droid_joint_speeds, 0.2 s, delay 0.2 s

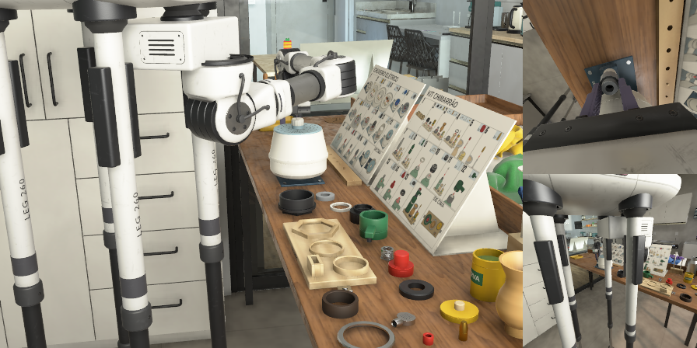R joints -64 94 -92 69 -85 89 -165, 148 628 91, -1 1 -100, 89 46 0, 31. Torso joints 610. Base. Camera 764 -1039 527, -38 88 -29, 92 38 -3

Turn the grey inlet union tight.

[0.00, 0.00, 0.00, 0.00, 0.00, 0.00, 0.00, 0.85, 0.000, 0.000, 0.000, 0.00]
